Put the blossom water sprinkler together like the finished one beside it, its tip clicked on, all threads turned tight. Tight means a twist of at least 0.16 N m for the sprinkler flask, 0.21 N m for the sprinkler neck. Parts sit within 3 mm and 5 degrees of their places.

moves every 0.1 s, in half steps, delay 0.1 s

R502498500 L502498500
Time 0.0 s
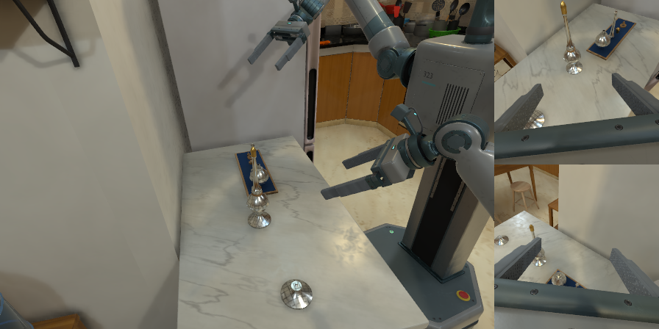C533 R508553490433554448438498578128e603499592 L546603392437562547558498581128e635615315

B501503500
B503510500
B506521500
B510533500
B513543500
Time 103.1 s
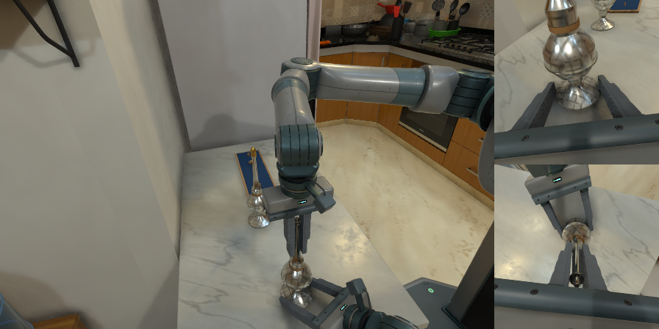C533 R517624356500600500403500477017e532552440 L516662357444546569578500563079e627651271

hold
hold
hold
R502498500500478502500
R502498500500438502500e500500498
R504498500500400500500
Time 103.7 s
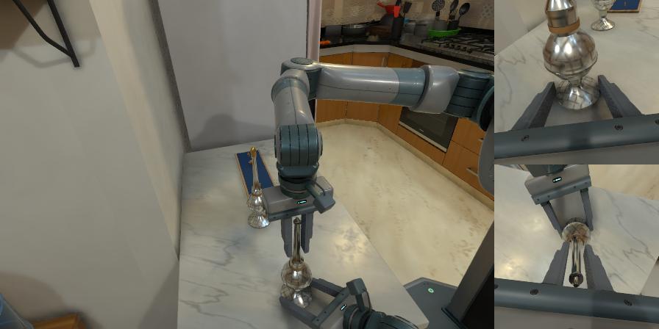C533 R517624356500600500403500475028e532553440 L516662357444546569578500563079e627651271

R504498500500378500500
R502498498500372500500
R502498500500370500500e498510496
R502500500502370500500
R502498500502370500500
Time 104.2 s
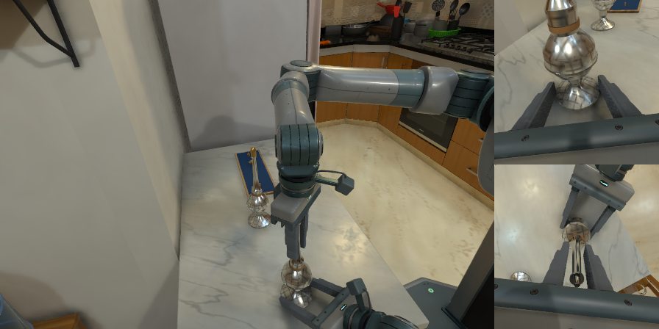C533 R517624356500600499452499412028e532554440 L516662357444546569578500563079e627651271

R504498500502370500500
R502498500500372500500
R502498500500372500500e498508496
R502498500500372500500
R502498498500370502500
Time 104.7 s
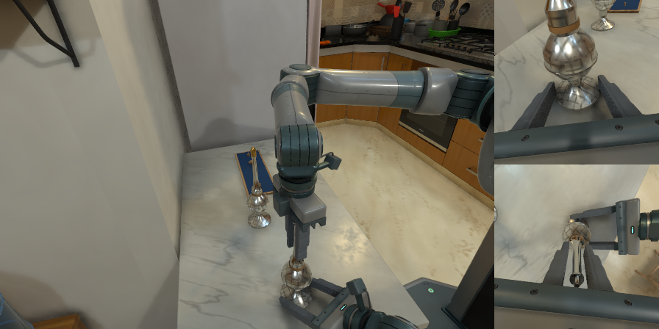C533 R517624356500600500551500414028e531556440 L516662357444546569578500563079e627651271

R502498500500370502500
R502498500500392500500
R502498500500434500500e500500498
hold
hold
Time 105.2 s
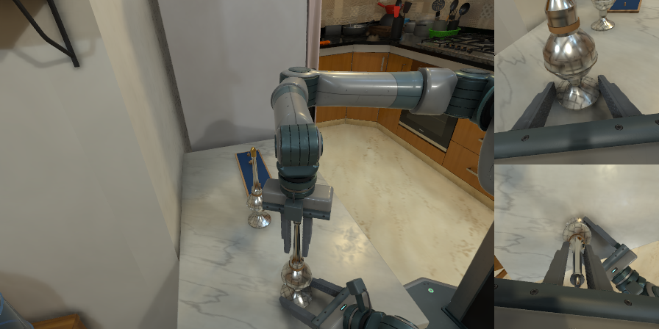C533 R517624356500600500596500471028e531558440 L516662357444546569578500563079e627651271

R504498500500498500473
hold
R502498500
hold
R502498500500524500500
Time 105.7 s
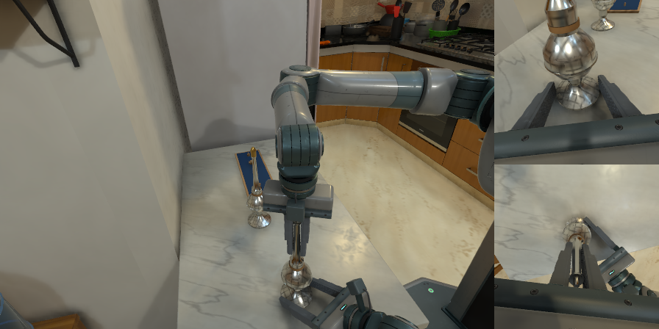C533 R517624356500600500597500474017e531557440 L516662357444545569578500563079e627651271

R502498500500566500500
R502498500500606500500
R502498500500630500500
R502498500500636500500e500492496
R502498500500638500500
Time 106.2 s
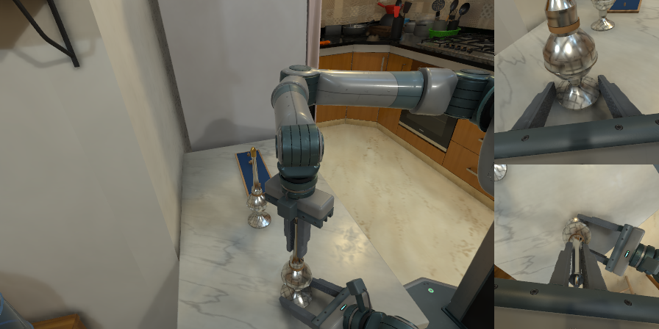C533 R517624356500600500566500425017e531557440 L516662357444545569578500563079e627651271

R502498500500636500500
R502498500500636500500e500492496
R502498500498636500500
R502498500498638500500
R502498500498630500500e500494496
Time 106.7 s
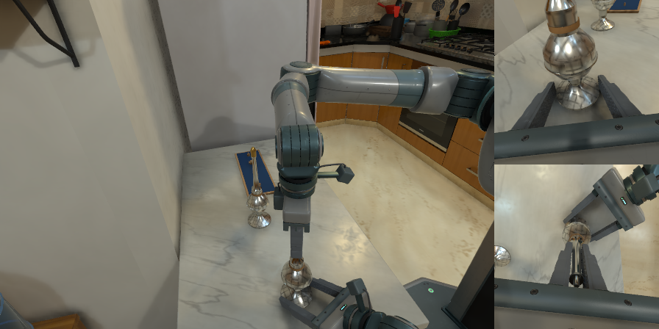C533 R517624356500600500473500404017e531555439 L516662357444545569578500563079e627651271

R502498500500616500500
R502498500500594500500
R502498500500572502500
R502498500498550502500
hold
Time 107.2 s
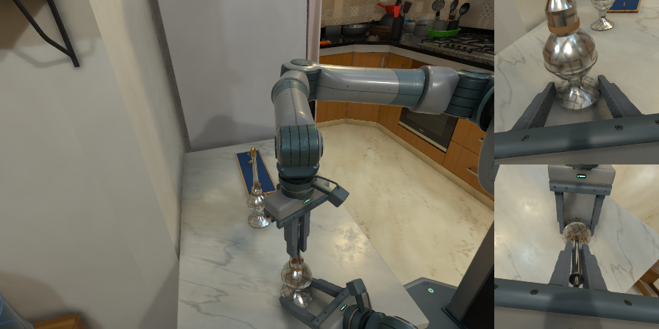C533 R517624356500600500414500449017e532553439 L516662357445546570578500562079e627651271

hold
R502498500500504500500
hold
hold
R502498500500502500520
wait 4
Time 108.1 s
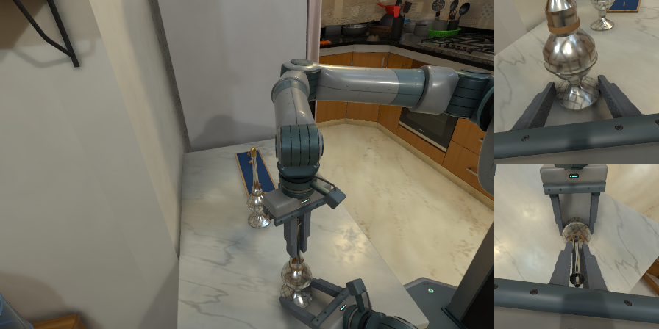C533 R517624356500600500412500453017e532553440 L516662357445546570578500562079e627651271

hold
R502498498500494500500
R502498498500460500500e500498496
R504498500500420500500
R504498500500390500500
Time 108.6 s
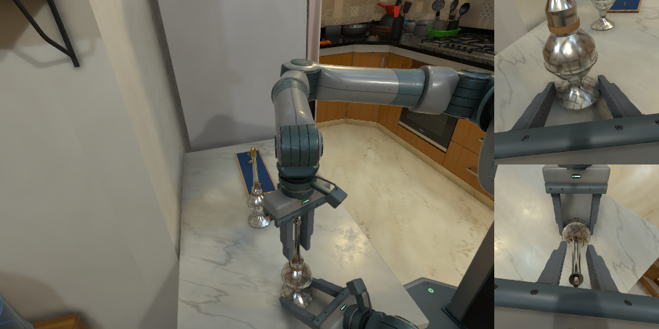C533 R517624356500600500417500444037e532553440 L516662357444546569578500563079e627651271

R502498500500378500500
R502498500502376500500e498512498
R502498500502376500500
R502496500500376502500
R502498500500374500500e498508496
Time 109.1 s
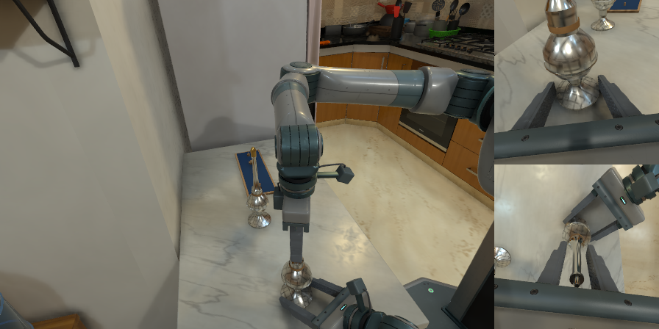C533 R517624356500600500490500400037e532555440 L516662357444546569578500563079e627651271

R502500500500374500500
R502496500500382500500
R502486500500416500500
R502468500
R502442500
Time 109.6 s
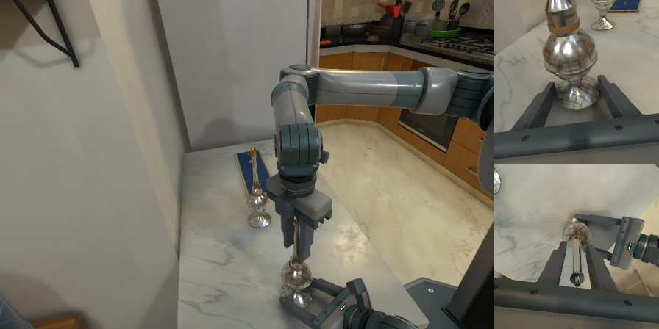C533 R517623356500600500565500424037e531557440 L516662357444546569578500563079e627651271

R504416500500496502500
R504394500e509442493
R506382502500498504500e512434497
R511392511497498508500e513440511
R518414520493496515500e514456531
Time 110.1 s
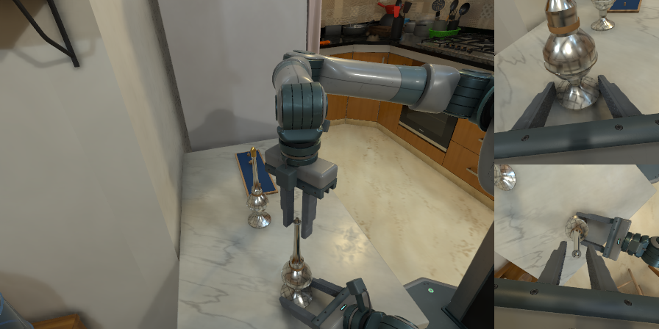C533 R518604356499600499568501426037e533547440 L516662357444546569578500563079e627651271

R528446532488492523500e515472559
R535476541485488531500
R540498551485484535500
R541510559487482535500
R532518573492478529500
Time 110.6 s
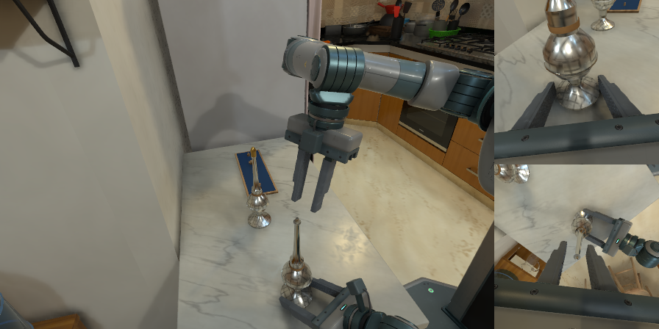C533 R524596365477597489573509432037e537542457 L516662357444546569578500563079e627651271

R521526588498476522500
R507534607509470515500
R496540622517468507500
R489542632524464504500e549534610
R487544635526464502500e555534609
